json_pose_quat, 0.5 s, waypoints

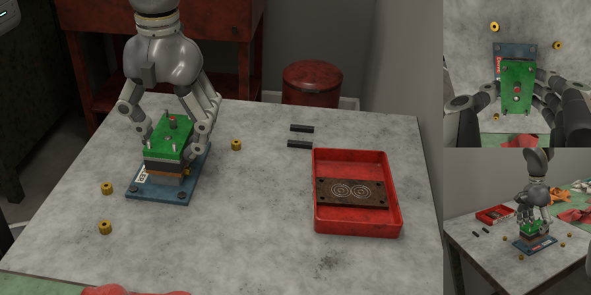R 504 22 76, 1 0 -100, 99 10 1, 54, tips 0 -40 176, 30 37 178, 0 37 178, -30 37 178. Base. Camera 780 -533 512, -26 75 -60, 95 31 -3
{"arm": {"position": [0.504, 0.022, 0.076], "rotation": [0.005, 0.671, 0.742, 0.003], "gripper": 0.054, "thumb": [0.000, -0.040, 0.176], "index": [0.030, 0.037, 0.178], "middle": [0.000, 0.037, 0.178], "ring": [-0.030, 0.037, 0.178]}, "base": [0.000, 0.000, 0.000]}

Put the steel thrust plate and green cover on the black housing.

{"arm": {"position": [0.503, 0.022, 0.075], "rotation": [0.001, 0.668, 0.745, 0.000], "gripper": 0.073, "thumb": [0.000, -0.049, 0.176], "index": [0.030, 0.047, 0.178], "middle": [0.000, 0.047, 0.178], "ring": [-0.030, 0.047, 0.178]}, "base": [0.001, 0.000, 0.001]}
